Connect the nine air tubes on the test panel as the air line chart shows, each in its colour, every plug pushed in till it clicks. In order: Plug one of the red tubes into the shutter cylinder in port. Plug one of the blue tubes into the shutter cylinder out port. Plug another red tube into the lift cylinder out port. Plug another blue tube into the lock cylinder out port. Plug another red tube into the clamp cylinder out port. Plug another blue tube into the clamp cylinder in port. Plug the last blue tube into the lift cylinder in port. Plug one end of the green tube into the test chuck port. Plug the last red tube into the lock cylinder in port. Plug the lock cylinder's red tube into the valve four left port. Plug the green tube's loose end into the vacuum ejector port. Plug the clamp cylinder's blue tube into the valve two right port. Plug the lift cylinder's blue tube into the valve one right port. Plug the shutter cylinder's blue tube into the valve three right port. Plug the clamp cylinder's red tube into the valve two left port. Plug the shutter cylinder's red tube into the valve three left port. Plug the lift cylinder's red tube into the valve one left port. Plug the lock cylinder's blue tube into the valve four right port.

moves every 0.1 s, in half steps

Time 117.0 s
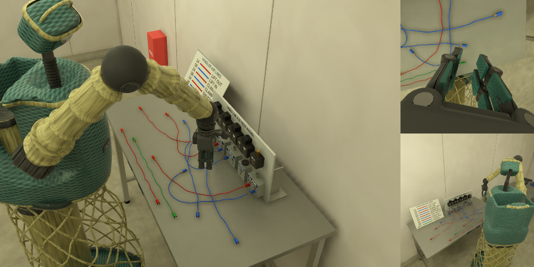C538 R504762540500600500483500401029e451622466

B499500437
R499498503 B500500444
B500500453
R503500503 B500500462
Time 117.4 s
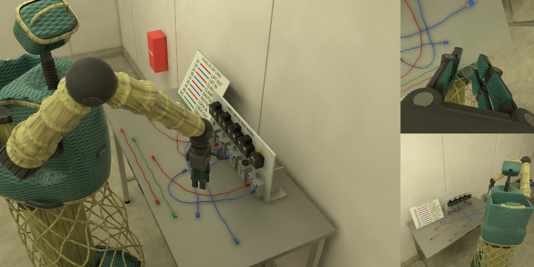C538 R499762514500600500466500406029e434622452

B500500473
R501500504 B500500484
R499500504 B498500495
R501500504 B491500500
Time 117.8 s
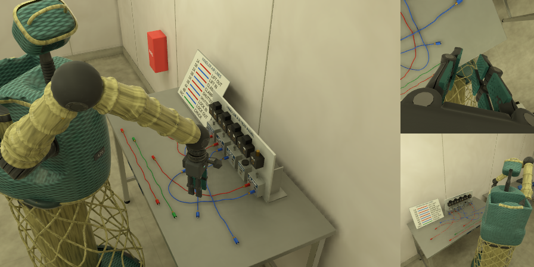C538 R496762505500600500459500409029e429622448

B480500503
B469500504
B458500506
B449500507
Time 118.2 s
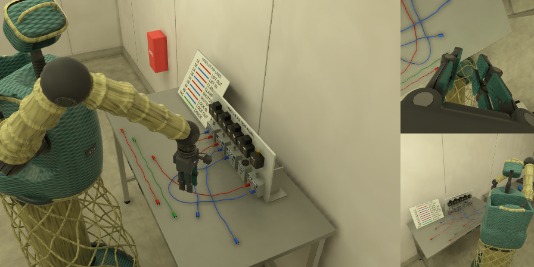C538 R485762512500600500460500408029e418622455

B441500507
B438499507
B436499508
B438500506
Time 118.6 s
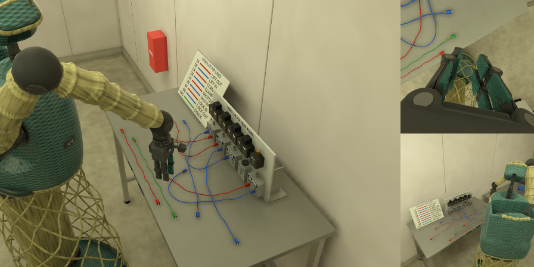C538 R465762525500600500462500407029e397622468

B441500505
B448500506
B457500505
B467500504
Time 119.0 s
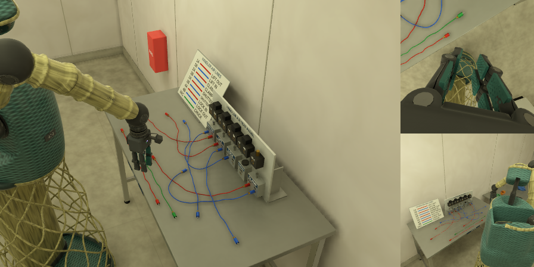C538 R442762538501600500464500407029e378622478

B479500503
B491500502
B498500506
B500500514
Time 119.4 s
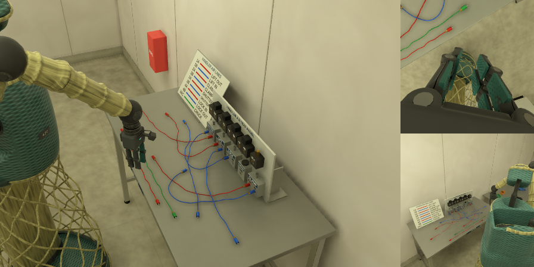C538 R437762541500600500465500406029e374622481

B499500524
R497498505 B498500534
B497500544
R501500504 B497500552
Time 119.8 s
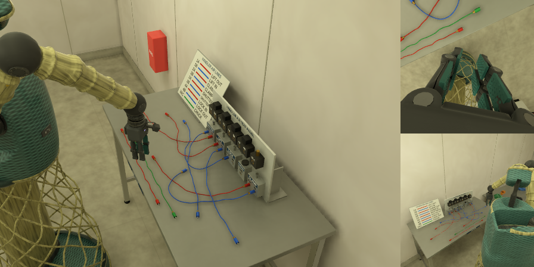C538 R439762553500600500472500404029e382622489

B496499560
B495499566
B495499572
B494499575
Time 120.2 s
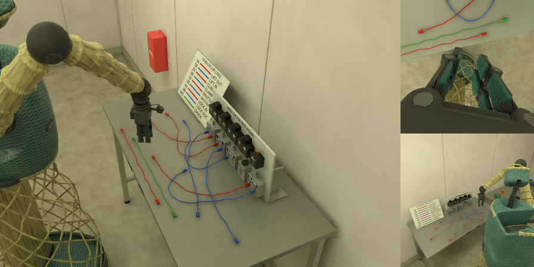C538 R440762584500600500493500400029e397622508

R501500502 B494499578
B494499580
B494499581
R498500501 B494499579
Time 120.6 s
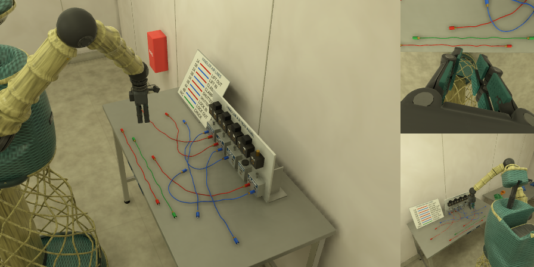C538 R433762619500600500518500402029e409622534

B494499577
B494499574
B495499569
B495499563
